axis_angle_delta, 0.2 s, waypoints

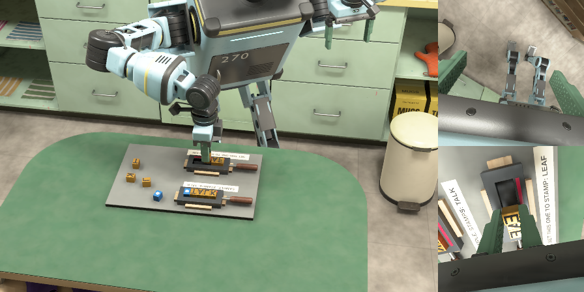R 523 -268 59, -2 1 -100, -90 43 2, 21. L 384 198 246, 0 0 -100, 0 -100 0, 110. Camera 1794 -603 1181, -74 22 -64, 29 96 -2

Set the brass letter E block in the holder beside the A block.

right position: 0.1 0.0 -0.5; rotation: 0.70 -0.38 -0.61 0.4; gripper: 0.0
left position: 0.0 0.0 0.0
